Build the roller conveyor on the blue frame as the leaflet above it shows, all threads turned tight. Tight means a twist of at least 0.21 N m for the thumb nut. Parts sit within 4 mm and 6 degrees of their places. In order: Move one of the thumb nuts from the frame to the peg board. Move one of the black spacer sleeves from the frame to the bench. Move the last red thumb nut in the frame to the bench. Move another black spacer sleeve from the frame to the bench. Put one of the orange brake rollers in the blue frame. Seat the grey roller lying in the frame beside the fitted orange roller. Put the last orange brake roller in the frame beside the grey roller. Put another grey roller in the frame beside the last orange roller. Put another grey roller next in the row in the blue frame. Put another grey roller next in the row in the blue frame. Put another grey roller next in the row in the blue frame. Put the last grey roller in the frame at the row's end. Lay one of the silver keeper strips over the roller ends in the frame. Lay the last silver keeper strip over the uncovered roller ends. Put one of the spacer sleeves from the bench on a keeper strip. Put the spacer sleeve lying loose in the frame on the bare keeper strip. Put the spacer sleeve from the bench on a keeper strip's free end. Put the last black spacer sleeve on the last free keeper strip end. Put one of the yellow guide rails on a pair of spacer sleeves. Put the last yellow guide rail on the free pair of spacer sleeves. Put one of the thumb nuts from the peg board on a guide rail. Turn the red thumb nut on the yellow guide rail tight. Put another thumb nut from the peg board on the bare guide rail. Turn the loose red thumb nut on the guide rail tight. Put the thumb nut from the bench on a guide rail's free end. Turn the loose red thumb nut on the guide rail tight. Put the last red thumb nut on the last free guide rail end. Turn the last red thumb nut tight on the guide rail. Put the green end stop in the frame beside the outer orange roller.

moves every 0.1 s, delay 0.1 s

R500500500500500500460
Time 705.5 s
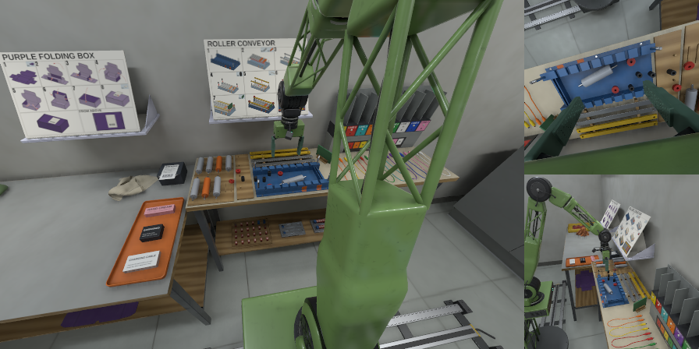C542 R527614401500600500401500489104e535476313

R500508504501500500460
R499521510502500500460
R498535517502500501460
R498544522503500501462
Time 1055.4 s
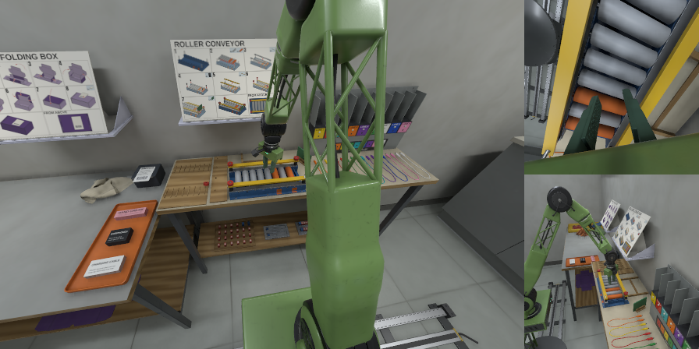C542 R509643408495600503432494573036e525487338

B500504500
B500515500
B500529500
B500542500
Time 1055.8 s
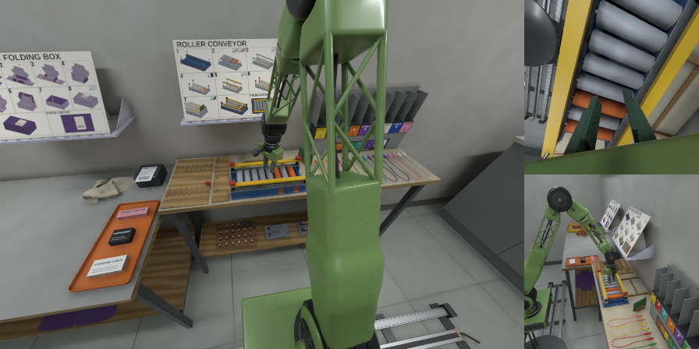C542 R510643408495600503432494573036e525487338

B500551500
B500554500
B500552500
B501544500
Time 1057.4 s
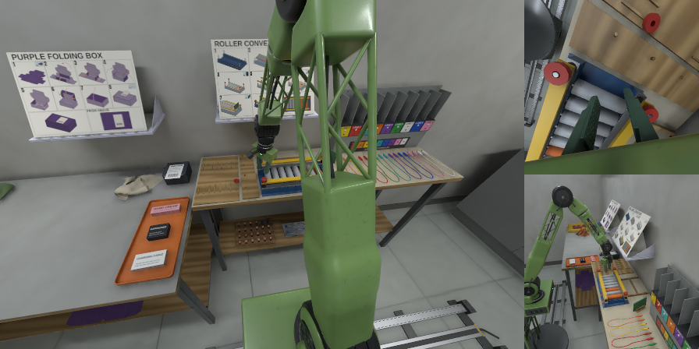C542 R499644408494600503421493560039e519488339

R463505498501482501500
R464505498501483501500
R464505498501484502500
R467504498501485502500
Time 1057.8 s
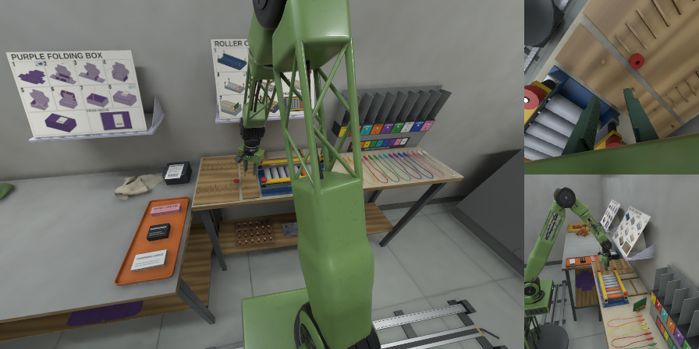C542 R481647407491600503407491535039e511490341

R471503499501486501500
R476503499501488501500
R481503499501491501500
R487502499500494501500
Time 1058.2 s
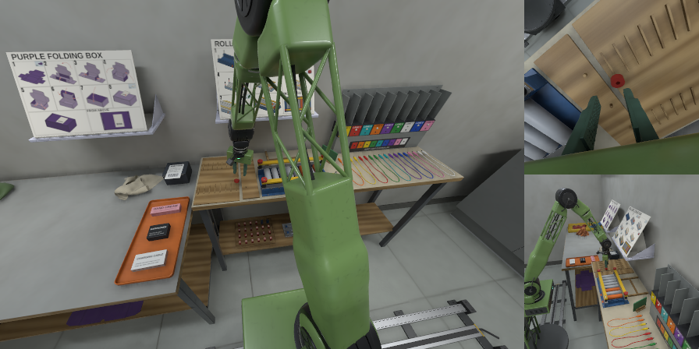C542 R472648407490599503403490520039e505492342

R491501499500496500500
hold
R499500500
hold
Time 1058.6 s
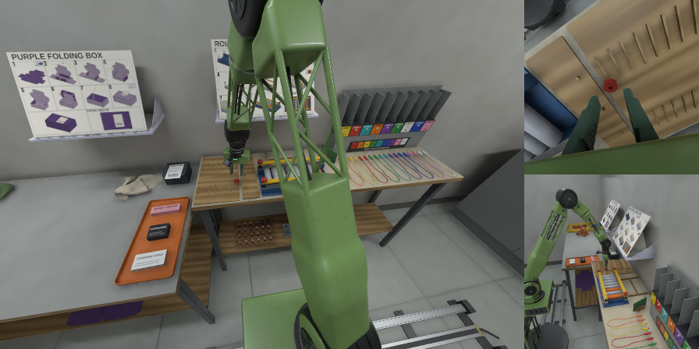C542 R470648407490599503402490517039e504493342

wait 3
R501500500
R502500500
hold
hold
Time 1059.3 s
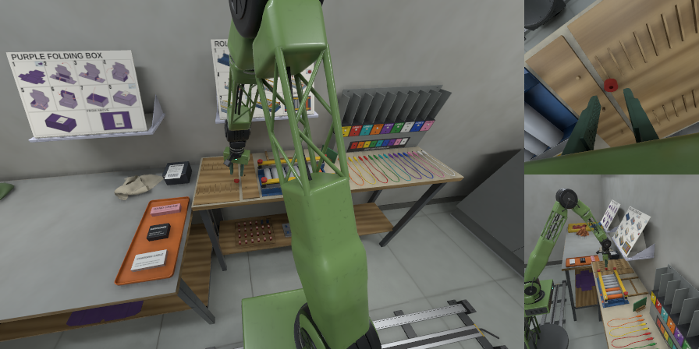C542 R470648407490599503402490517039e504493342

hold
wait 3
R498510501
R497520501
R497524501
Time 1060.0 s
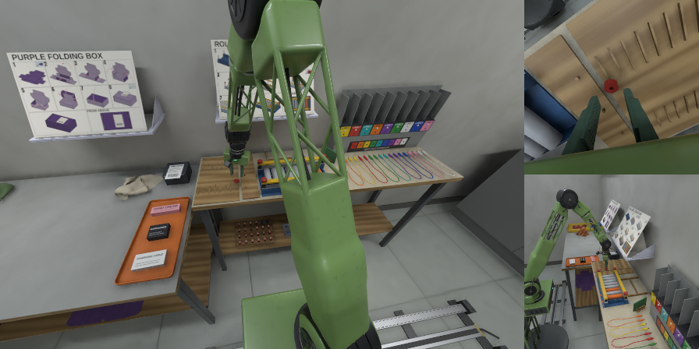C542 R470653407490599502402490517039e502495345

R498520500501500500500
R498516500
R499511500
hold
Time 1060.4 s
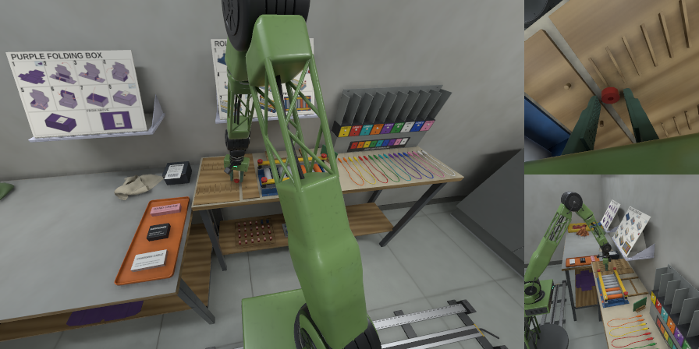C542 R469660408490599503402490517039e500498350

hold
R500500500
hold
R500500500500500500479
R500500500
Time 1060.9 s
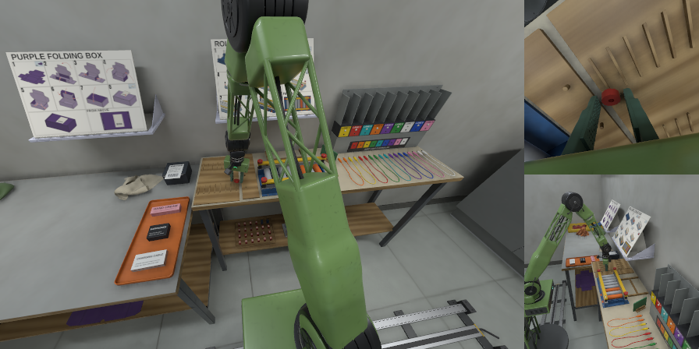C542 R469660408490599503402490517037e500499350

hold
hold
hold
hold
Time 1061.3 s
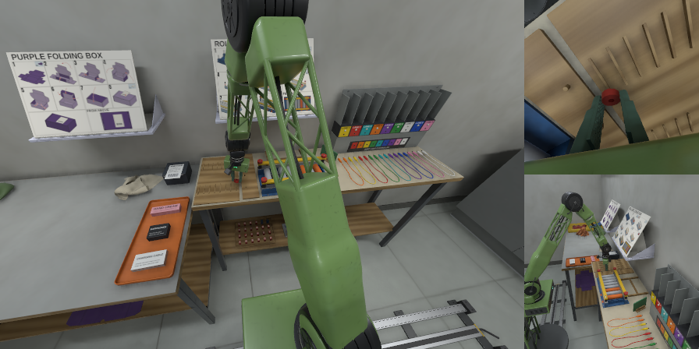C542 R469660408490599503402490517026e500499350

R500499500
R504491500501498501500
R512482499501497501500
R527479498503494502500
R540482498504491502500
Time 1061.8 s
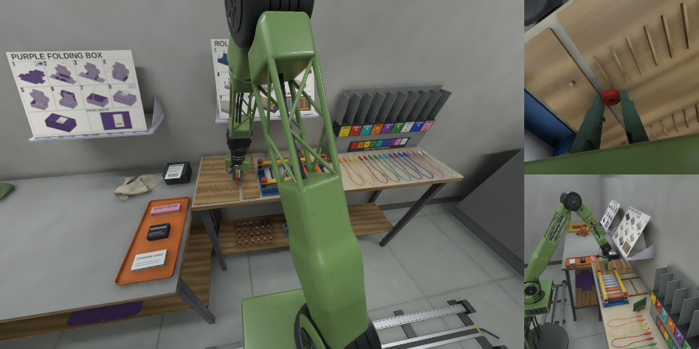C542 R473655407489599505402488513026e506494345

R548483497505489502500
R548484496505489502500
R548484496505489503500
R547484497505489503500
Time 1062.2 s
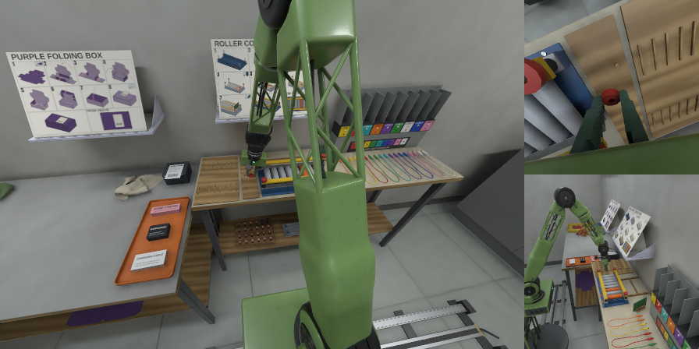C542 R492648405484598510401484497026e521487338

R545484497505489502500
R540486497504490501500
R533489498503492501500
R525492498503494501500
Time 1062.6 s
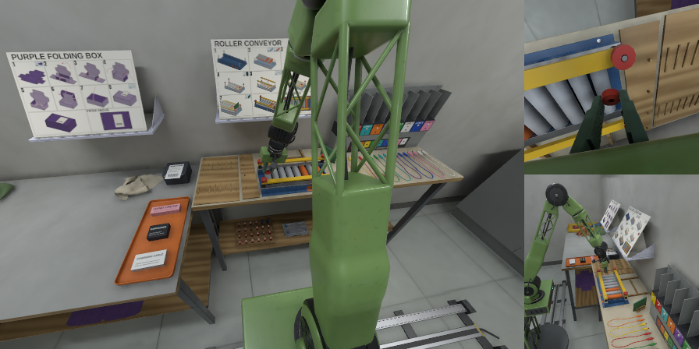C542 R511641403479597514404482480026e533483331

R517494498502496501500
R511496499501497501500
R505499500
R502500500
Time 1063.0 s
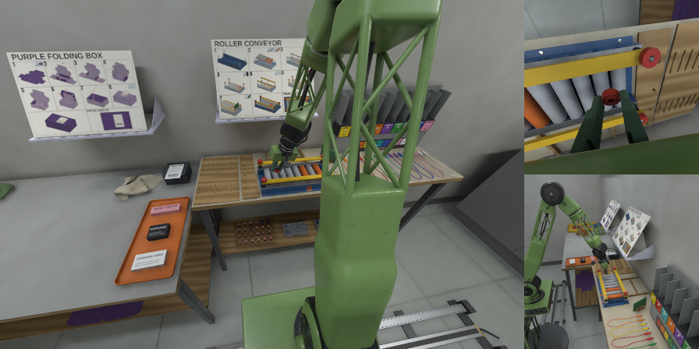C542 R518639403476596515405481474026e536482329

hold
hold
B500496500
B500486500
B499473500
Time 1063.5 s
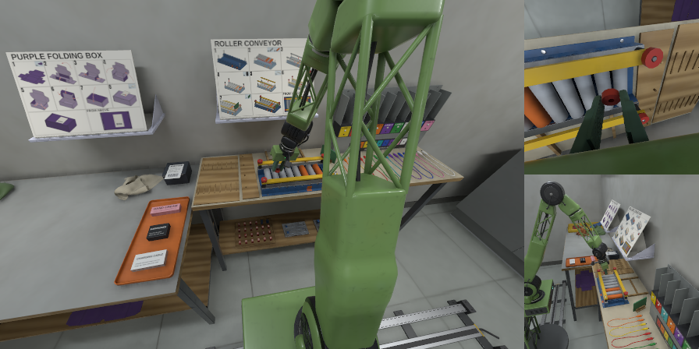C542 R518639403477596515405481474026e538482329

B499460500
B500450499
B500445499
B500445500
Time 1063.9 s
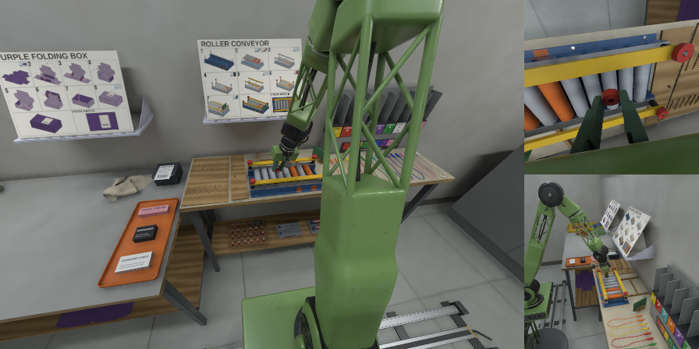C542 R518639402476596515405481474026e539482329

B500449500
B500456500
B500467500
B499481500
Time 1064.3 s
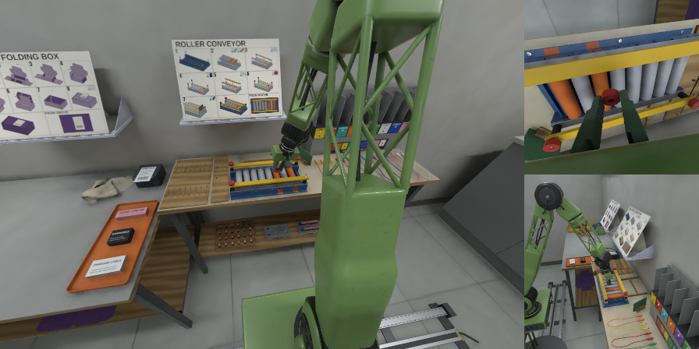C542 R518639403476596515405481474026e538482329

hold
hold
hold
hold
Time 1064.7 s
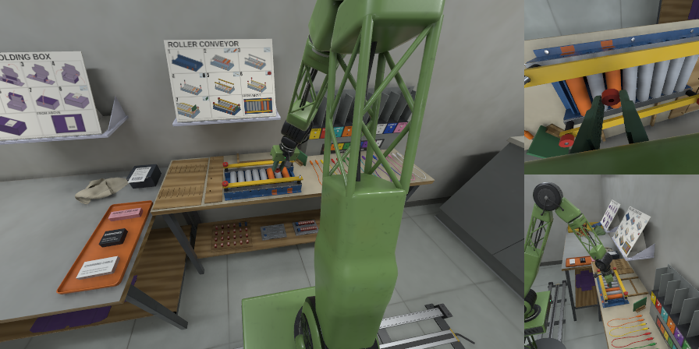C542 R518639403476596515405481474026e536482329

hold
hold
R510498498503496499500
R520496495506492498500
